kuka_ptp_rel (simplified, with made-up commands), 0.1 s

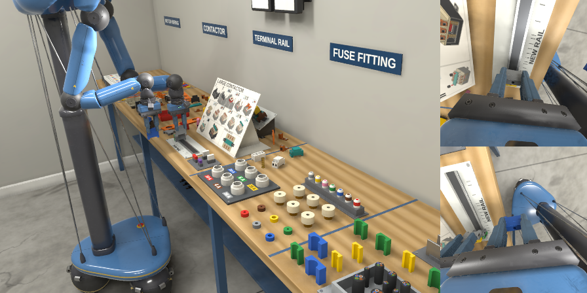R joints 0 -31 135 0 -104 -106, 240 -216 985, 0 0 -100, -96 -27 0, 31. L joints -49 15 84 0 -99 154, 374 -124 945, 0 0 -100, -97 -25 0, 31. Torso joints 833. Base. Camera 251 -2064 1623, 14 91 -38, 98 -19 -8

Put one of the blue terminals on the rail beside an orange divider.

R: PTP_REL {A1 0.06, A2 0.01, A3 -0.01, A4 0.01, A5 0.00, A6 -0.06}
R: GRIP(0.0)
L: PTP_REL {A1 0.09, A2 0.06, A3 -1.45, A4 -0.01, A5 1.03, A6 -0.08}
L: GRIP(1.2)
